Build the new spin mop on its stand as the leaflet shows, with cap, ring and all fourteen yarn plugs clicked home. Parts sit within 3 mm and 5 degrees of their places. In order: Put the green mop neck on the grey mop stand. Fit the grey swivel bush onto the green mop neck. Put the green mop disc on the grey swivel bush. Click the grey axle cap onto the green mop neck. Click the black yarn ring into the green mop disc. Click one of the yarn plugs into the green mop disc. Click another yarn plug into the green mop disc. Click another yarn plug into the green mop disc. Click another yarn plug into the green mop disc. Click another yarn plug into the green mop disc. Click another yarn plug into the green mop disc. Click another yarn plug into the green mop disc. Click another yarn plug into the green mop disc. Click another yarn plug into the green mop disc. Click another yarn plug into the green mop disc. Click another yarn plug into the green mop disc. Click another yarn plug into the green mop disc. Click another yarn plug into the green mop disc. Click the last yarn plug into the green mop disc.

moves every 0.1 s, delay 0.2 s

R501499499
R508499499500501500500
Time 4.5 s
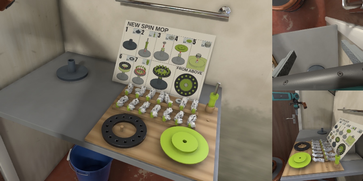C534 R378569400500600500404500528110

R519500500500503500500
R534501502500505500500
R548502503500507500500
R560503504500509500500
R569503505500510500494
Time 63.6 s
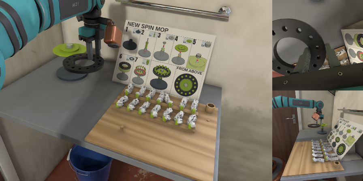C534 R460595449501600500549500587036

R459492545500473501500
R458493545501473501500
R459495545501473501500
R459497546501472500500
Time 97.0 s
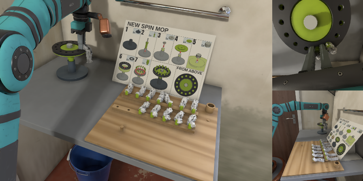C534 R441599478495600501518500598013

hold
R501497499
R501490499
R503482498500499500500
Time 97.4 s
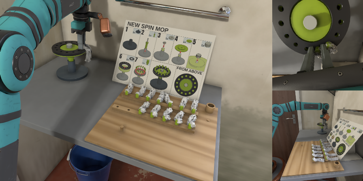C534 R441599479495600501516500599017

R513475490500495499500
R526474481500490498500
R540480469500485496500
R550490459500480496500
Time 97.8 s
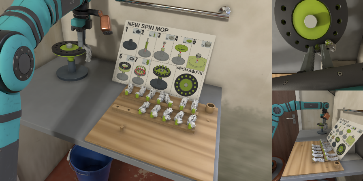C534 R442596478495600501515500599017

R553500451500478496500
R553507446500476497500
R550511442500476498500
R547514440500476499500
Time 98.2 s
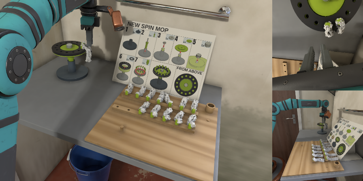C534 R455592468498600500497500600017

R546515439500476499500
R545516439500476499504
R545516439500476499500
R545516439500476500500
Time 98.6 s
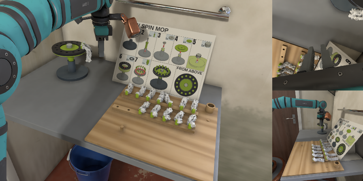C534 R469596451499600500472500596017

R545515439500476500500
R545515439500476500503
R545515439500476499500
R545516439500476499500
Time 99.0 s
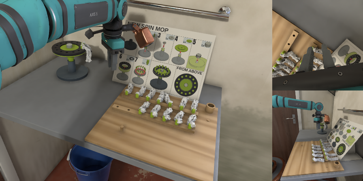C534 R483601433499600500449500586021

R545516440500476499500
R544517440500477500506
R539523446500479500500
R532530454500483500500
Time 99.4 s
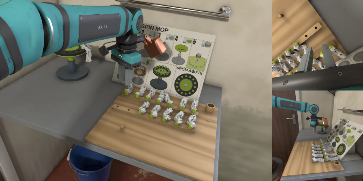C534 R497606415500600500429500570024

R522532469500488499500
R512529482
R505520492
hold
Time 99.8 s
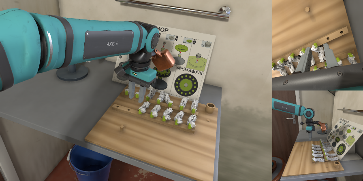C534 R507614400499600500416499555030

hold
hold
hold
hold
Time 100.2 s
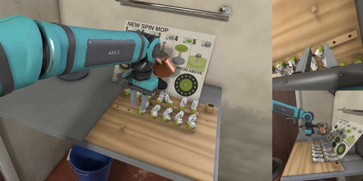C534 R509619398500600500415500553030

hold
hold
R498499500
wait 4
R499504499
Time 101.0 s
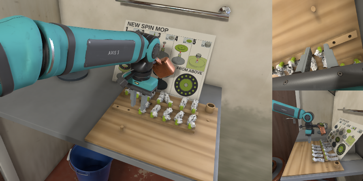C534 R508619398500600500415500553030

R499511499
R499521499
R500527500500500500495
R503525505
R505520509500500500496
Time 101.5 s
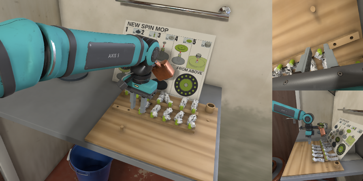C534 R508623398500600500415500553029

R508511513
R508505514
R506501510
hold
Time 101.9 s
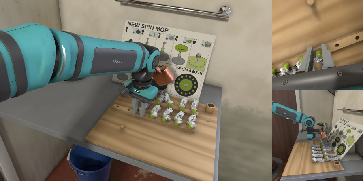C534 R510629401500600500415500553021

hold
hold
R499499500500500500480
hold
